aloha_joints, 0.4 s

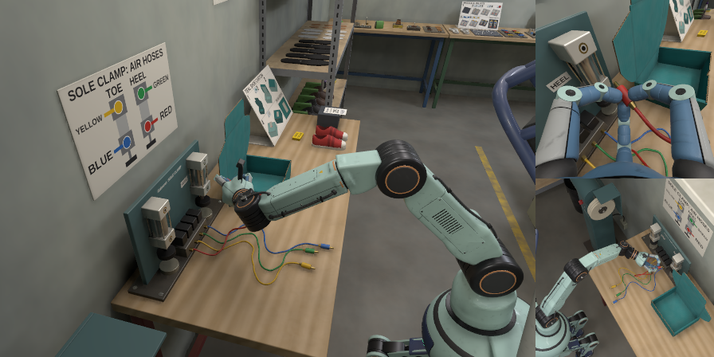R joints -12 29 80 -90 62 -114, 685 -77 193, 58 -77 -27, -72 -33 -61, 12, tips 0 -13 131, 14 6 131, -13 6 132. Torso joints 155. Base. Camera 311 755 810, 24 -80 -55, -96 -29 1
[-0.210, 0.511, 1.395, -1.575, 1.077, -1.995, 0.08, 0.000, -0.013, 0.131, 0.014, 0.006, 0.131, -0.013, 0.006, 0.132, 0.155, 0.000, 0.000, 0.000]

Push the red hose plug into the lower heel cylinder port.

[-0.114, 0.547, 1.493, -1.925, 0.882, -2.140, 0.00, 0.000, -0.013, 0.131, 0.003, 0.004, 0.124, -0.002, 0.005, 0.125, 0.155, 0.000, 0.000, 0.000]
